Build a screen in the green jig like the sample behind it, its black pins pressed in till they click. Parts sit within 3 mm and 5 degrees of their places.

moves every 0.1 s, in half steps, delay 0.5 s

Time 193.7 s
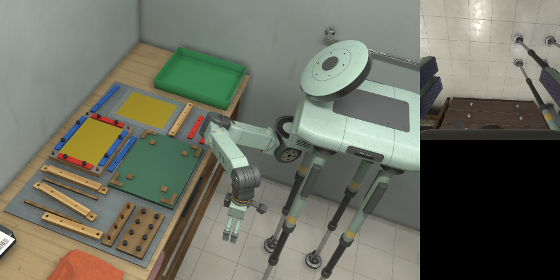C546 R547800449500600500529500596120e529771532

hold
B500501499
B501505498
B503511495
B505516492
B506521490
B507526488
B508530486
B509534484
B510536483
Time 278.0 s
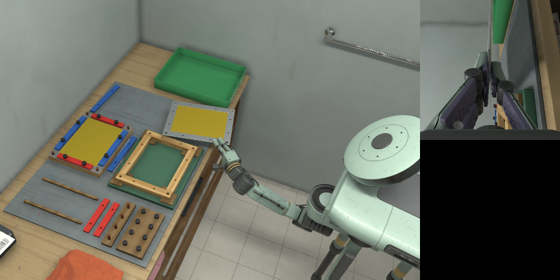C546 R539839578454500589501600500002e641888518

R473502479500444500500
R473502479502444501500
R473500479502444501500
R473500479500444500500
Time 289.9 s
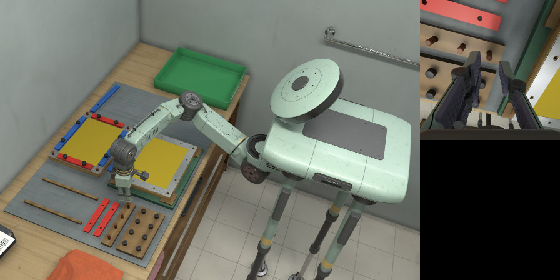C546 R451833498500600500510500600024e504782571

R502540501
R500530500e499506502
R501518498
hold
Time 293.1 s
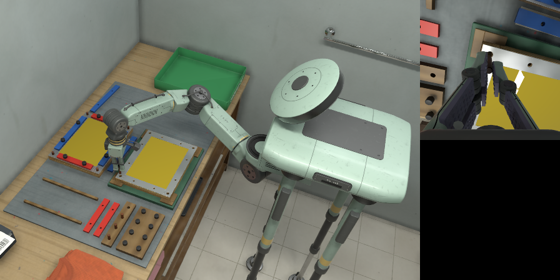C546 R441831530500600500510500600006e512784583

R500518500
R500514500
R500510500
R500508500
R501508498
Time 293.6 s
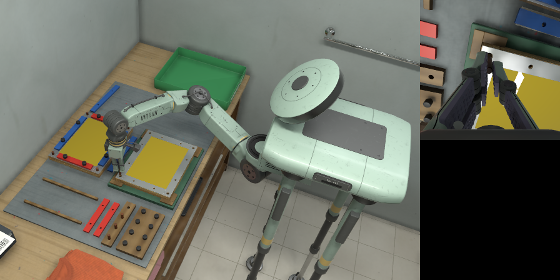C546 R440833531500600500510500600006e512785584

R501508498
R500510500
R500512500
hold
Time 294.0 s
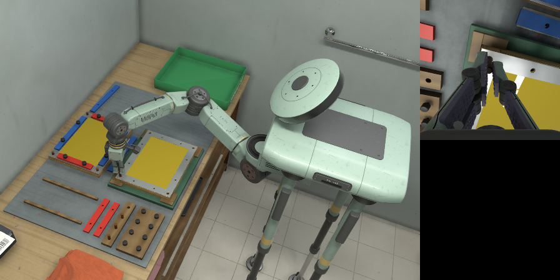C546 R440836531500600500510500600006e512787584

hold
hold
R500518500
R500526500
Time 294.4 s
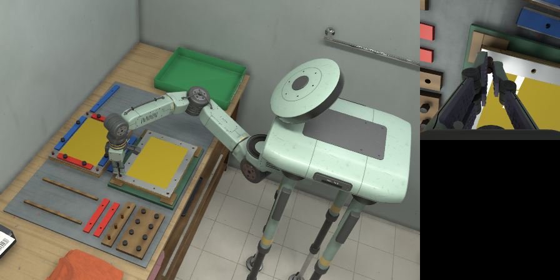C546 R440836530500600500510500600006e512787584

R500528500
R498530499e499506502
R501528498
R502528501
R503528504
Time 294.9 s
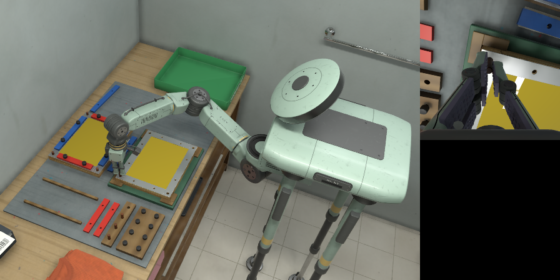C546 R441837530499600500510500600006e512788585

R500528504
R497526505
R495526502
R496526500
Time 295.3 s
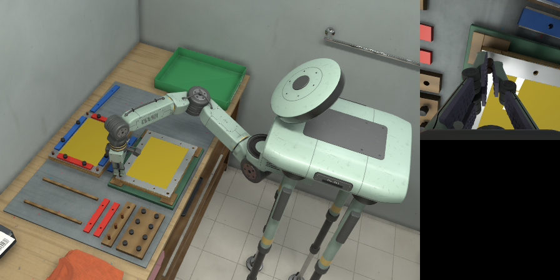C546 R441838530499600500510500599006e512787585

R497526496
R500526500
hold
hold
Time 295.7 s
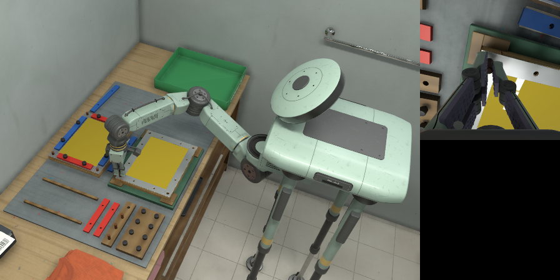C546 R441838530499600499510501600006e512788585

R500510504
R500496504
R500492504
R498494504
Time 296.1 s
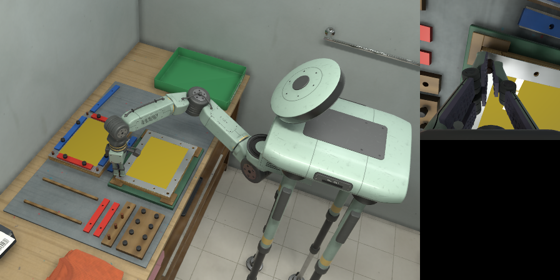C546 R441839530499600500510500600006e512788585

R499506502
R500518500
R501522498
R499526497
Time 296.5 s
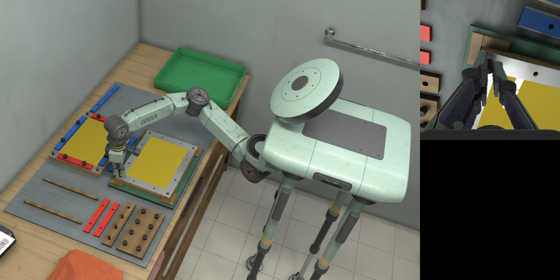C546 R440838531500600500510500600006e512788585

R501528498
R503528499
R503528504
R500528504e503504504
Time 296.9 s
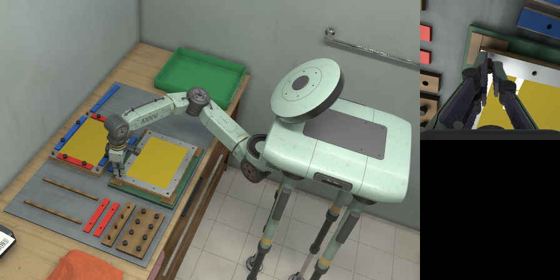C546 R440838531499600500510500600006e512788585

R498528504
R495526502
R496526498
R499526497
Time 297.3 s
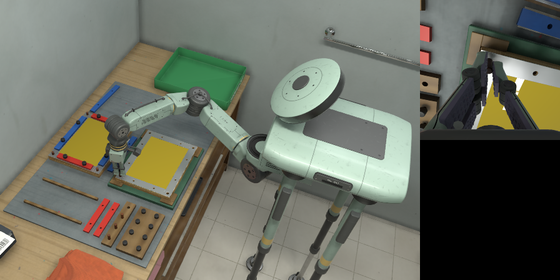C546 R441838531499600500510500599006e512788585

R500526500
hold
R499526502
hold
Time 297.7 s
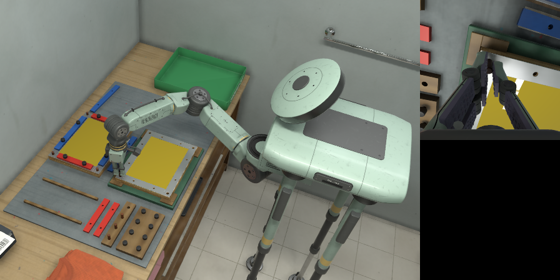C546 R440839531500600500510500600006e512788585

hold
R502508501
R502494501
R502492501
R502494501
R502506501
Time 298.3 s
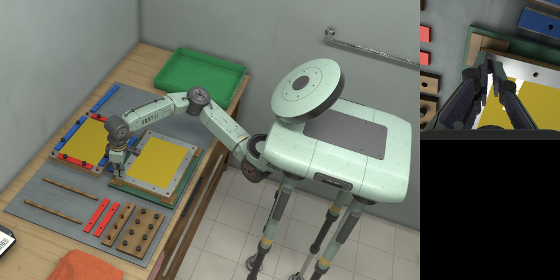C546 R440839531499600500510500600006e512788585

R500516500
R500520500
R498524499
R501526498
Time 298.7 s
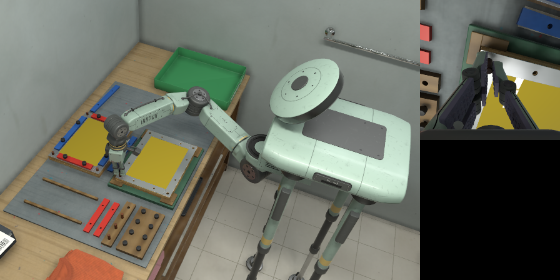C546 R441838531500600500510500600006e512788585

R502528501
R503528504
R500528504
R498530504
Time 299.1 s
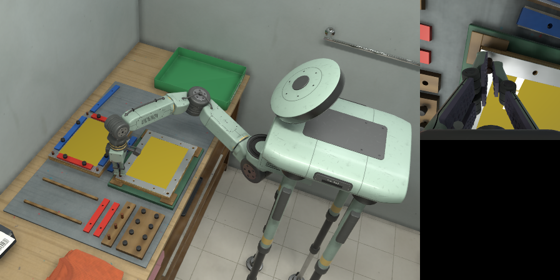C546 R441838531499600500510500600006e512788585

R496530503
R496528498
R499528497
hold
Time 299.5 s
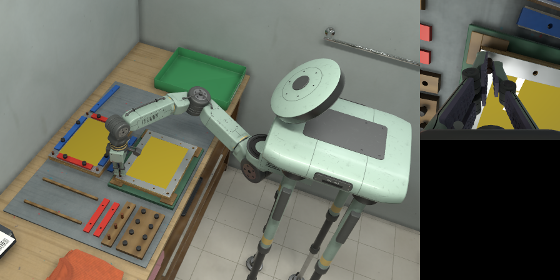C546 R441838531499600500510500600006e513788585

R502528501
R501528503
hold
hold
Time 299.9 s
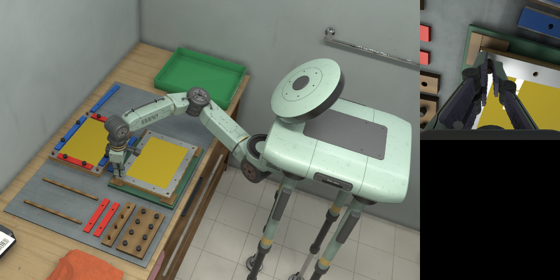C546 R441839531500600500510500599006e512789585

R499510502e501496498
R499494502
R501490503
R501494503
R501506503
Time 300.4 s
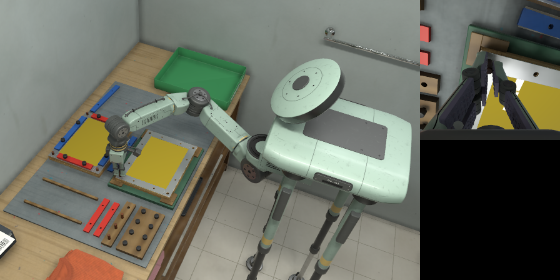C546 R441839531499600500510500599006e512789585

R499518502
R500518500
R500522500
R502524501
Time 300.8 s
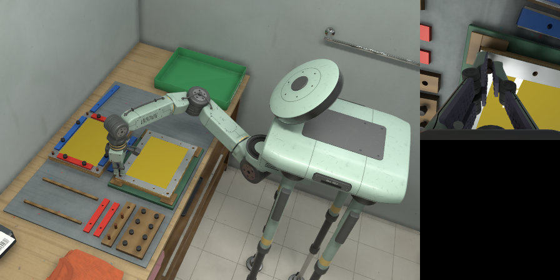C546 R441838531500600500510500600006e512788585

R504526502
R503528504
R502528505
R497530505
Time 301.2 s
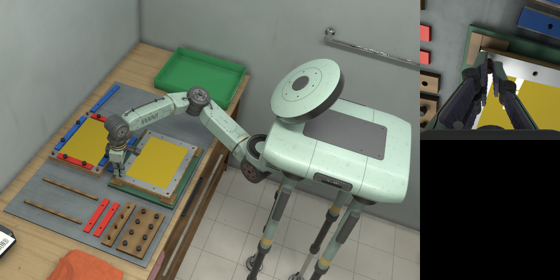C546 R441838531499600500510500600006e512788585

R496530503
R497530501
R499528497
R500530500
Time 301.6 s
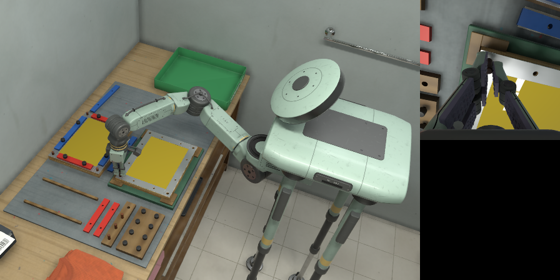C546 R441839531498600500510501600006e513788585

R501530503
hold
hold
R499530502
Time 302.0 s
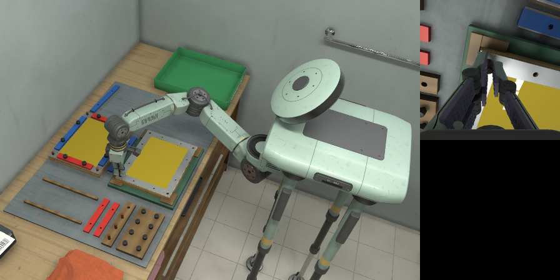C546 R441839531499600500510500600006e512789585

R500534500
hold
hold
hold
R499530502
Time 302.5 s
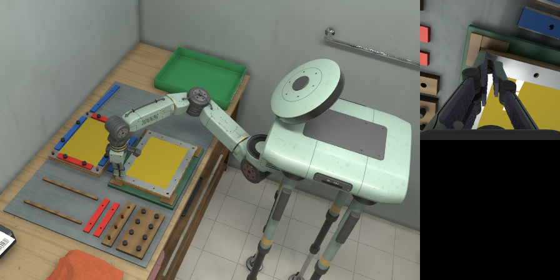C546 R441840531499600500510500600006e512789585

R500534500
hold
hold
hold
R501514503
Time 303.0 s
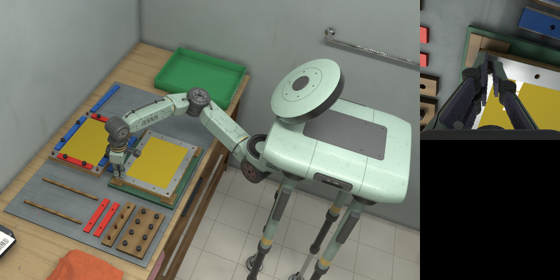C546 R441841531499600500510500599006e512790585

R501504503501500498510e499492497
R500502500
R500502500
hold
R500496500500500500508
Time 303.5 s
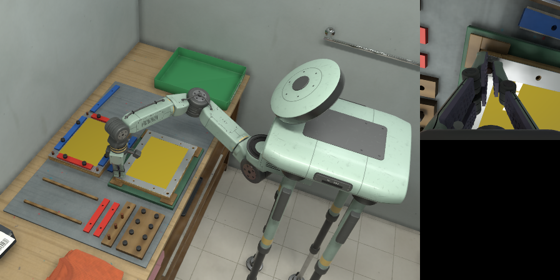C546 R441842531499600500510500599006e512790586

R502474496
R503452486
R508460450
R513482412e473482461
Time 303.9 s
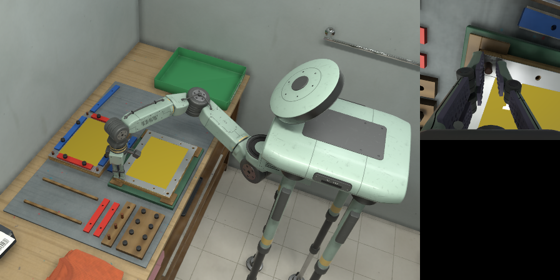C546 R441842531500600500510500599016e512789585

R518498390e466486450
R520504386e462492444
R520514386e463498442
R517522391498498499500e465502443
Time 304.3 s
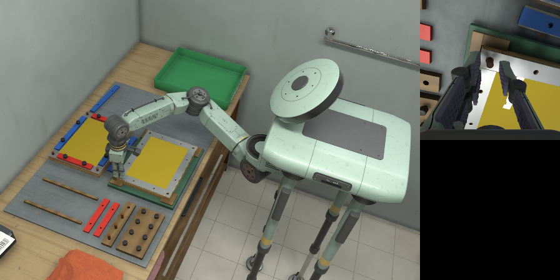C546 R441836530500600500510500599024e512787584

R516526406
R513524425
R506516458
hold
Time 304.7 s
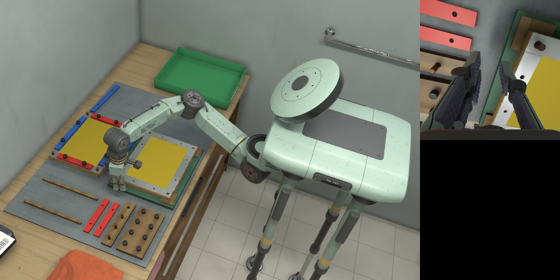C546 R444834508500600501510499599024e505784574

hold
hold
R500514500
R501528503
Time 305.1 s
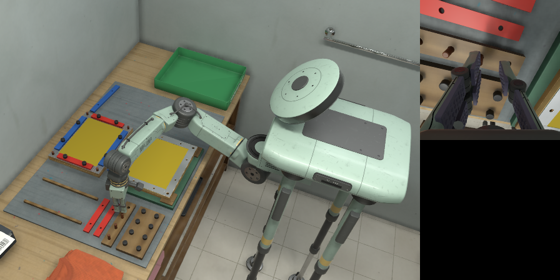C546 R448839488500600500509500600024e498785563

R501532503
R500526500499500502476
hold
R500504500
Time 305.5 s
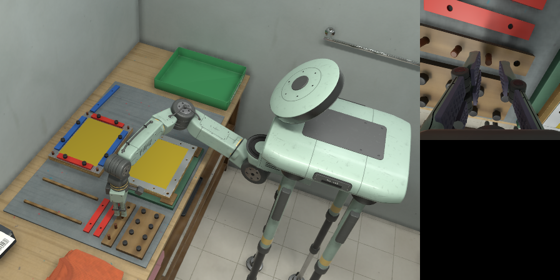C546 R448840486500600500509500600024e498786561

hold
hold
hold
hold
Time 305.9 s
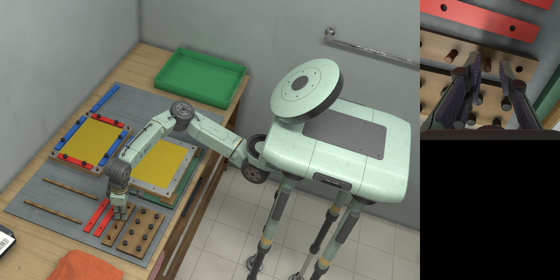C546 R448846486500600500509500600024e497789563

hold
R500494500
R499470502e505478496
R501442507
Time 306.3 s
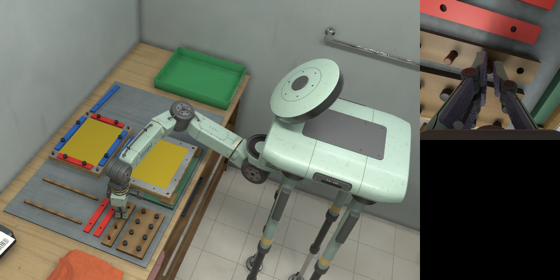C546 R448846486499600500509500600007e497789563

R504428534
R510432566
R515456594501500498500e545480565
R517480613e554488577
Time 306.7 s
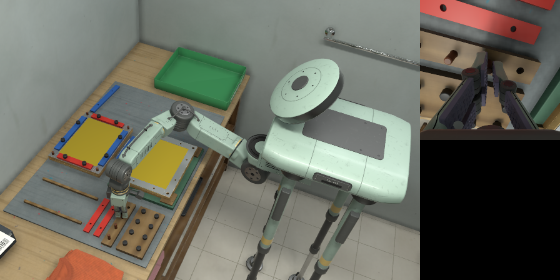C546 R448846486499600500509500600006e497789563

R517498618e559502581
R518502623e561512580
R517502620e563512572
R517502620e565508564
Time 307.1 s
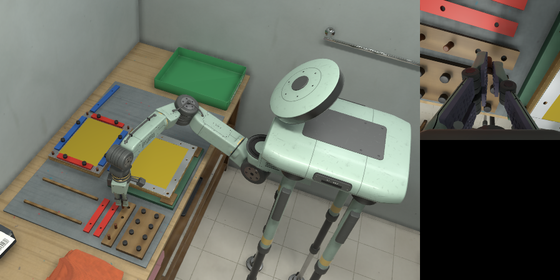C546 R449832493499600499509501600006e501783567

R518502619e567512561
R517502620e566516555
R517502620e565514548
R516502619e562510540
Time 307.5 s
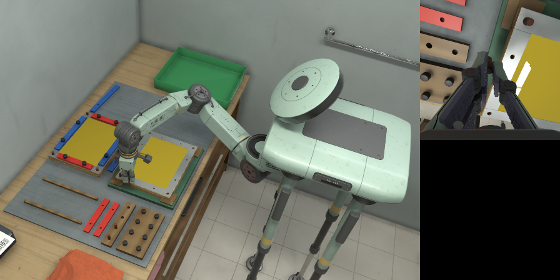C546 R453830519499600500509500600006e514782584

R517500620e561510535
R517500620e558512531
R518500619e554512526
R517502613e548508521
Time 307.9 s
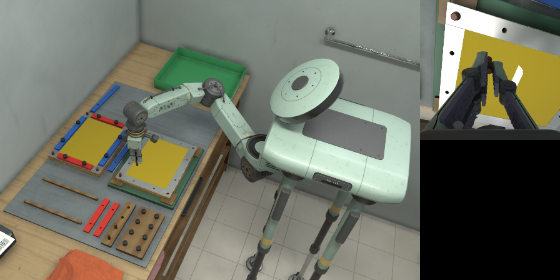C546 R457830545499600500509501600006e529785598

R514502598
R511502576
R505500541
hold
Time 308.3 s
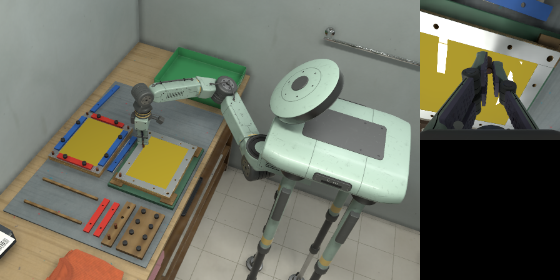C546 R461830571500600500509500600006e542788606

R500500500
hold
hold
hold
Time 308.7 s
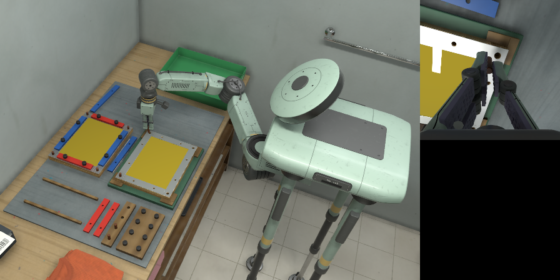C546 R464831592500600500509500600006e550790610

R499500497
hold
hold
hold
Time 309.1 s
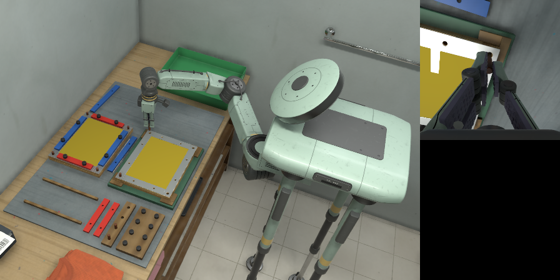C546 R464831594500600500509500600006e551790610

R502510501
R504520502
R501522503
R499518502
R500512500
R500510500
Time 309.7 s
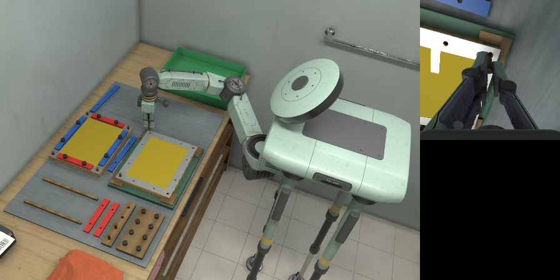C546 R464831593500600500509500600006e551790610

R500508500
R500508500
R500510500
R500512500e502502501
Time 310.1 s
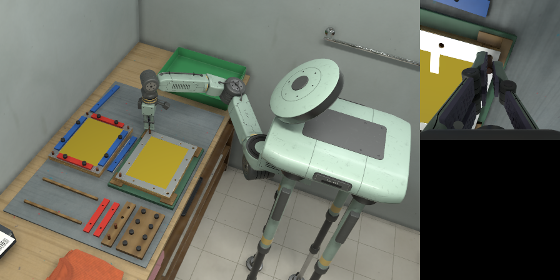C546 R464835594500600500509500600006e551793610

R500514500e502500501
hold
hold
hold
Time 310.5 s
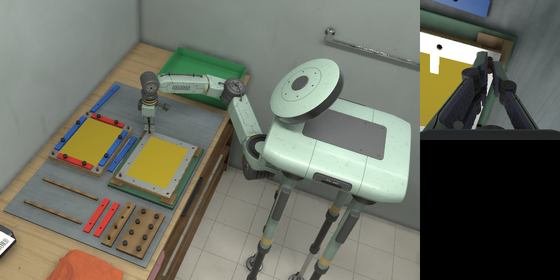C546 R464836594500600500509500600006e551794611

R500518500
R500526500
R500532500
R498534499
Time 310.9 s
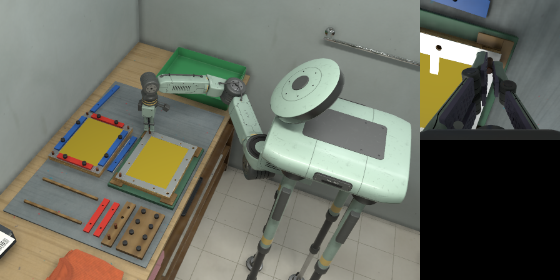C546 R464837594499600500509500600006e551793611

R501532498
R503534499
R501532503
R500530504
R496530503
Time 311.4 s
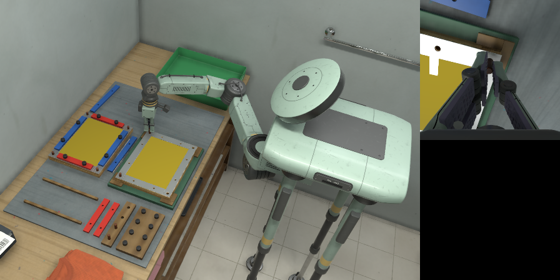C546 R464838594499600501509499600006e552794611

hold
R496532498
R499534497
R500536500
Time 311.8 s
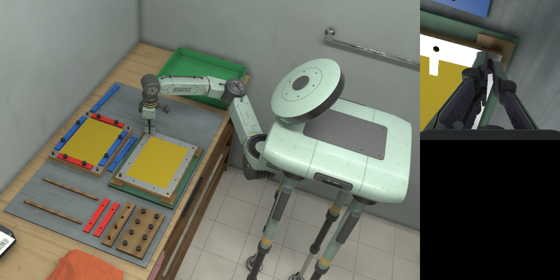C546 R464839594499600500509500600006e552795611

hold
hold
hold
R501514503
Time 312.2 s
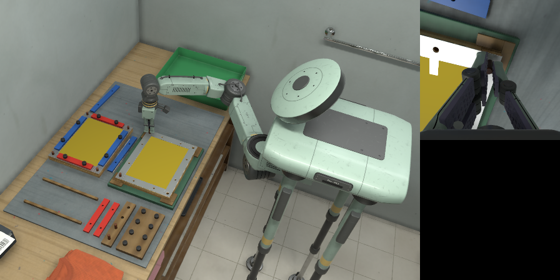C546 R464839594499600501509499600006e551795611

R501496503e501490498
R501492503
R501494503
R500504500
R500514500
R500522500
